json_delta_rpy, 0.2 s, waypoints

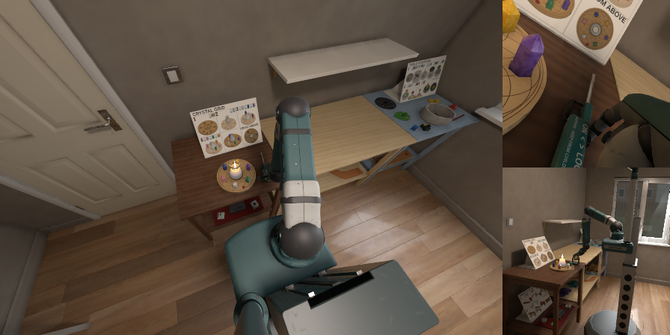R 480 -122 777, 3 3 -100, 93 -37 2, 43, tips 15 8 125, 15 88 126, 6 45 63. Base. Head -19 56. Camera 7 150 1661, 53 -18 -83, -32 -95 0

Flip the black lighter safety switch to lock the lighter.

{"arm": {"position": {"x": 0.0, "y": 0.1, "z": 0.9}, "rotation": {"roll": 0.1, "pitch": 0.0, "yaw": 0.1}, "grip": 0.46, "thumb": {"thumb_x": 0.0, "thumb_y": -2.0, "thumb_z": 0.0}, "index": {"index_x": 0.0, "index_y": 2.0, "index_z": 0.0}, "middle": {"middle_x": 0.0, "middle_y": 0.0, "middle_z": -0.1}}}
